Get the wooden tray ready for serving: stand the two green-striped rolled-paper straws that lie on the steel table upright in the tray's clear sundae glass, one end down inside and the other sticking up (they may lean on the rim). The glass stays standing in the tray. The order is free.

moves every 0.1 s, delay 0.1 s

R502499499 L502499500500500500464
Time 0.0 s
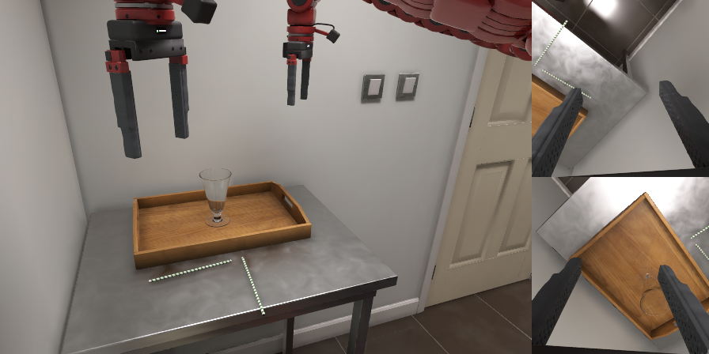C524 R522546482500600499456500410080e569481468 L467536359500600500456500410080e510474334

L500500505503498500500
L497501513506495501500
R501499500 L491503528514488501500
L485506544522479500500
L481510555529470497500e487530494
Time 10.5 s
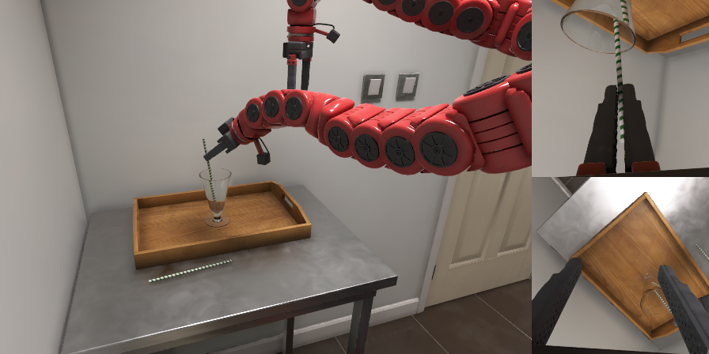C524 R522546483500600500456500410080e569481468 L464582468438560551452523415005e540540396

L500513499
L501509498
L501505498
hold
hold
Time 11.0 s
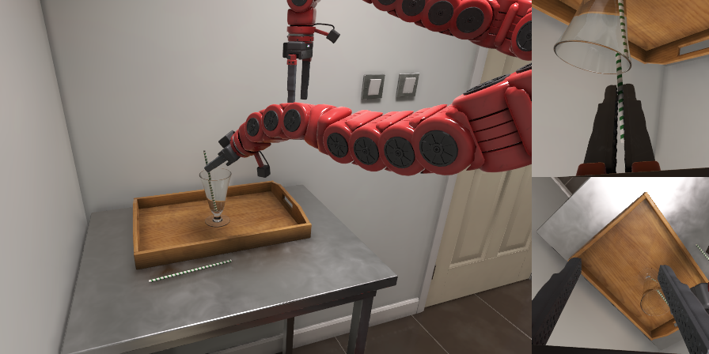C524 R522546483500600500456500410080e569481468 L464588468438560551452523415005e540542395

hold
hold
hold
L500498499500500500527
hold
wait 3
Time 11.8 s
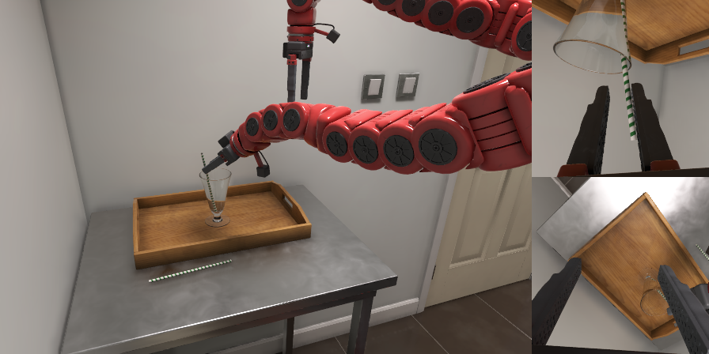C524 R522546483500600499456500410080e569481468 L464588468438560551452523415030e540542395

hold
L501498498
hold
L504496496
L508491493
L516481488
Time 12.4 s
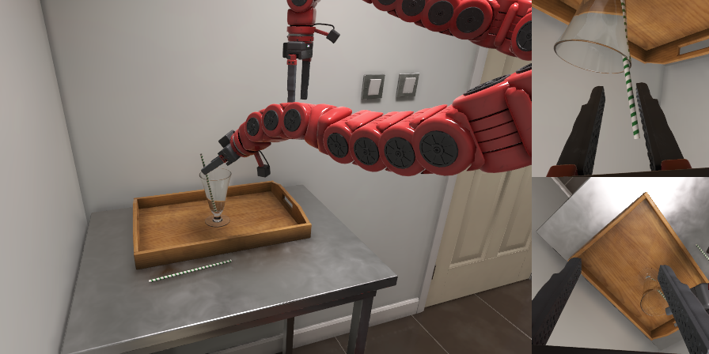C524 R522546483500600499456500410080e569481468 L464587468438560551452523415032e540542395

L522469482
L524464480
L519467482
L513479488
L506488495
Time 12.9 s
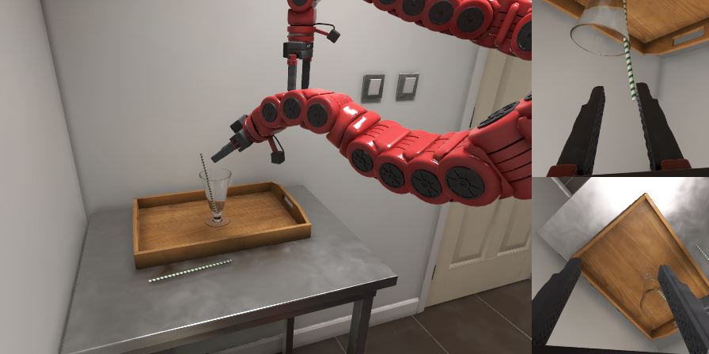C524 R522546482500600499456500410080e569481468 L472575461438560552452523415032e550547392

hold
hold
hold
L501499498
R502498498500500500464 L502496495
L502491489
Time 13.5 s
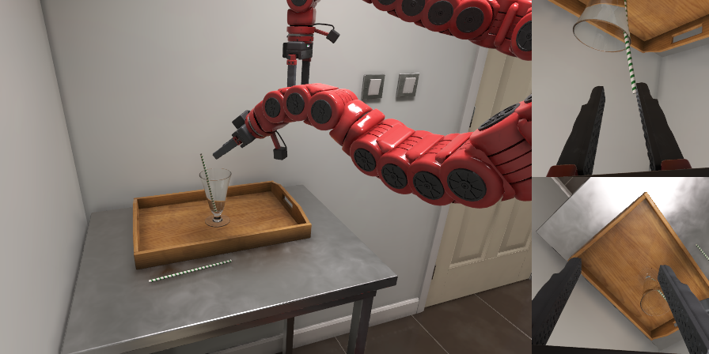C524 R522546483500600499456500410080e569481468 L473574460438560551452523415032e551546393

R498502496499502501500 L499482477498499500500e502494496
R492506492498505503500 L493472462496498501500e500489494
R482515482496512505500 L485466449494496501500
R471525471492520508500 L479465440493496501500
R463534461488528509500 L473465437492495500500
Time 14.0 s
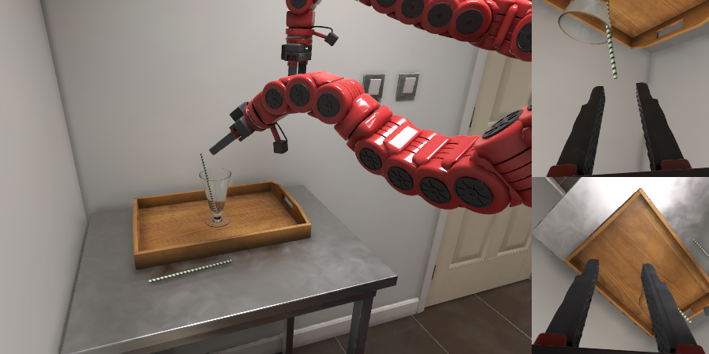C524 R521548481498600498453497412044e569483468 L472568452438561549453521414032e553544390

R458538456485533510500 L469466436492496500500
R456537453483536509500 L467467437492496500500
R458536451480538508500e491541490 L467469436493496499500
R460534451479540506472e492540487 L468469436494496499500
R464534452477542505500e497540487 L467470436494497499500
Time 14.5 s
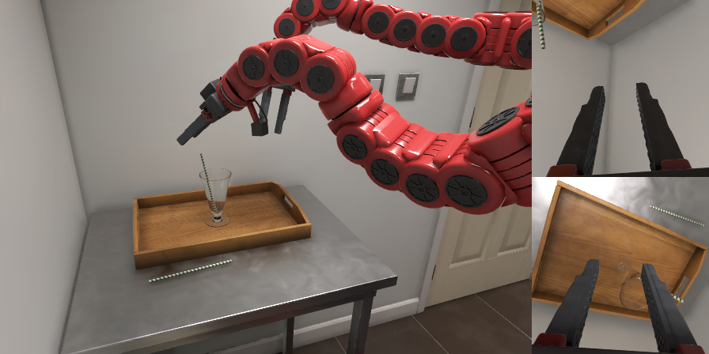C524 R502564463480596481420473447044e564498464 L459553423435566537458510410032e541536382

R466533453476543503500 L468471437493497499500
R468531455474544502500 L467470437493497499500
R470530458474544500500 L470473440494497499500
R474531462473545498500 L473472445496498499500
R478531466472546496500 L479477456
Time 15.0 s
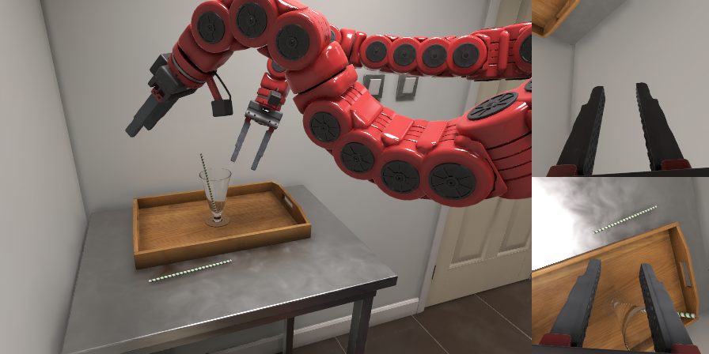C524 R488577446463587468407463508040e563515457 L446542399434570528463502407032e526526368

R482533469471547494500 L486483468
R486532474473545494500e503523486 L493489481
R489529480475542494500e503515488 L498494491
R495525486480534495500
R498518491485525496500
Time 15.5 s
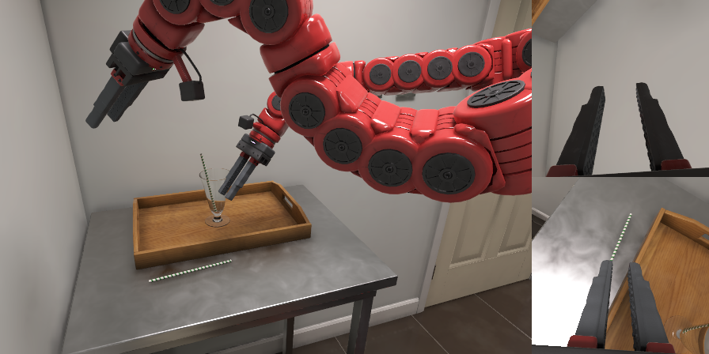C524 R478592431445576466439491578016e564526451 L438534383434571526464500407032e518519359

R501511496492515498500
R500504498496507499500
hold
hold
hold
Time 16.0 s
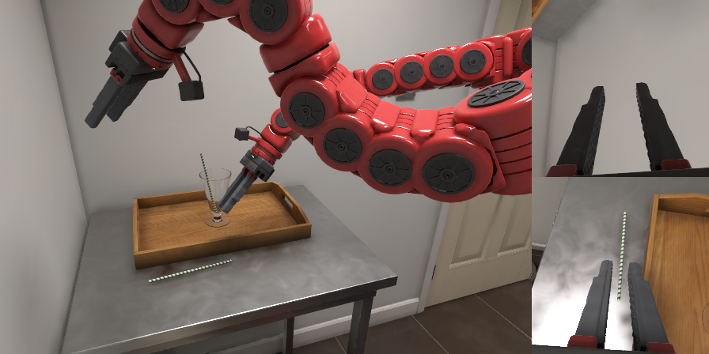C524 R477597429440574469459505591016e564527449 L438534383434571526464500407032e518519359

R502499500
hold
hold
L502498501
hold
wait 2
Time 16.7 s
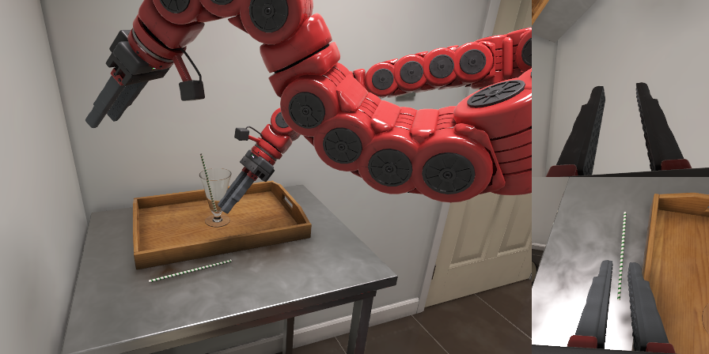C524 R477598429440574469459505591016e565527449 L438534384434571526464500407032e518519359

L501500500
R501503499e498506499 L501504499e500505502
R501511499e498514499 L501511499e500512502
R501521499e498523499 L501521499e500521501
R501529500e498531499 L501528500e500528501
R501529501e499531500 L501529500e500529501
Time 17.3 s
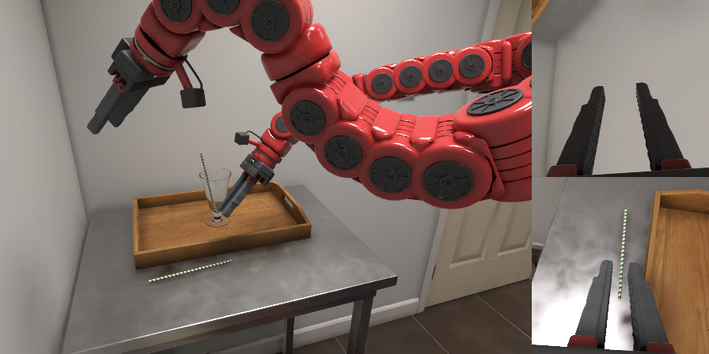C524 R477601429440574469458505591016e564531449 L438538384434571526464500407032e519523359

R501528501e499531500 L501528500e500529501
R502526500e499530500 L502526500e499528501
R502525499e499529499 L502525500e499527501
R501521500e499525500 L501521500e498523501
R501513500e499518500 L501513500e497516501
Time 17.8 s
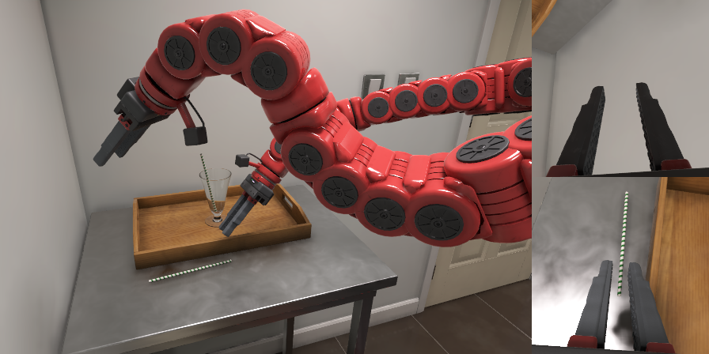C524 R477613429440574469458505591016e564543449 L438550384434571526464500407032e519535359

Le497507501
R501499500
hold
hold
hold
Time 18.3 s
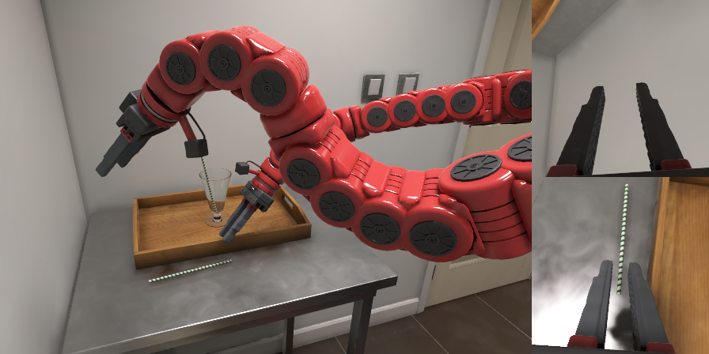C524 R477617429440574469459505591016e565547449 L438554384434571526464500407032e519539359

R498505498
R495510496
R490519494500501501500
R487525491
R486527491
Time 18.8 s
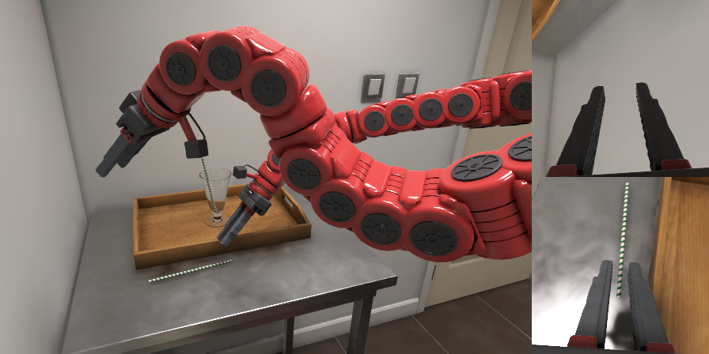C524 R476620429440574469458505591016e563550448 L438554384434571526464500407032e519539359

R487525492
R492523494
R495518497
R498512499
R499506499
